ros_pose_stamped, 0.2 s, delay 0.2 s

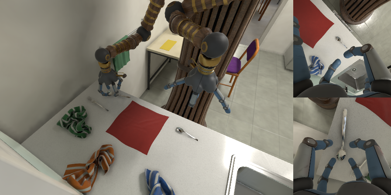R 510 -385 956, 0 1 -100, 97 -23 -1, 80, tips 0 -54 179, 45 0 179, 0 46 179, -45 0 179. L 439 151 1169, 0 0 -100, -99 -14 0, 20, tips 0 20 163, 146 0 157, 0 -19 163, -146 0 157. Camera 936 250 1701, -53 -40 -75, -61 79 0
right_pose: {position: {x: 0.5103, y: -0.3853, z: 0.9562}, orientation: {x: -0.783, y: -0.622, z: -0.001, w: 0.005}}
right_gripper: {position: 0.0798}
right_thumb: {thumb_x: 0.0000, thumb_y: -0.0536, thumb_z: 0.1793}
right_index: {index_x: 0.0451, index_y: -0.0001, index_z: 0.1792}
right_middle: {middle_x: 0.0004, middle_y: 0.0458, middle_z: 0.1794}
right_ring: {ring_x: -0.0453, ring_y: -0.0002, ring_z: 0.1795}
left_pose: {position: {x: 0.4387, y: 0.1510, z: 1.1690}, orientation: {x: 0.755, y: -0.656, z: -0.002, w: 0.000}}
left_gripper: {position: 0.0197}
left_thumb: {thumb_x: 0.0000, thumb_y: 0.0201, thumb_z: 0.1633}
left_index: {index_x: 0.1460, index_y: 0.0000, index_z: 0.1573}
left_middle: {middle_x: 0.0000, middle_y: -0.0193, middle_z: 0.1628}
left_ring: {ring_x: -0.1457, ring_y: 0.0000, ring_z: 0.1574}

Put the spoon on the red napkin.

right_pose: {position: {x: 0.5121, y: -0.3895, z: 0.9560}, orientation: {x: -0.804, y: -0.595, z: 0.001, w: 0.004}}
right_gripper: {position: 0.0615}
right_thumb: {thumb_x: 0.0000, thumb_y: -0.0439, thumb_z: 0.1777}
right_index: {index_x: 0.0384, index_y: -0.0001, index_z: 0.1771}
right_middle: {middle_x: 0.0004, middle_y: 0.0383, middle_z: 0.1773}
right_ring: {ring_x: -0.0385, ring_y: -0.0002, ring_z: 0.1773}
left_pose: {position: {x: 0.4386, y: 0.1510, z: 1.1690}, orientation: {x: 0.755, y: -0.656, z: -0.002, w: 0.000}}
left_gripper: {position: 0.0199}
left_thumb: {thumb_x: 0.0000, thumb_y: 0.0200, thumb_z: 0.1634}
left_index: {index_x: 0.1461, index_y: 0.0000, index_z: 0.1572}
left_middle: {middle_x: 0.0000, middle_y: -0.0196, middle_z: 0.1630}
left_ring: {ring_x: -0.1455, ring_y: 0.0000, ring_z: 0.1577}
